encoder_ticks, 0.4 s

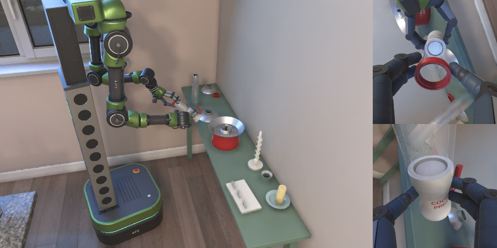R joints 13 -15 97 46 -76 -42, 490 -132 810, 78 59 -21, 46 -31 83, 39, tips 0 -31 146, 12 27 144, -12 25 144. L joints -47 -15 120 -14 -88 -4, 405 -60 879, 67 -52 -53, -21 55 -81, 40, tips 0 29 145, 12 -27 146, -12 -31 147. Torso joints 633. Base. Camera -201 -1447 1806, 36 73 -58, 89 -45 -1
2201,1879,3148,2576,1183,1569,39,0,-31,146,12,27,144,-12,25,144,1511,1875,3416,1884,1048,2003,40,0,29,145,12,-27,146,-12,-31,147,633,0,0,2048

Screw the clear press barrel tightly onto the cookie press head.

2198,1882,3154,2557,1174,1568,24,0,5,130,12,2,136,-12,4,138,1506,1874,3416,1870,1052,1994,54,0,37,145,12,-36,146,-12,-39,147,633,0,0,2048
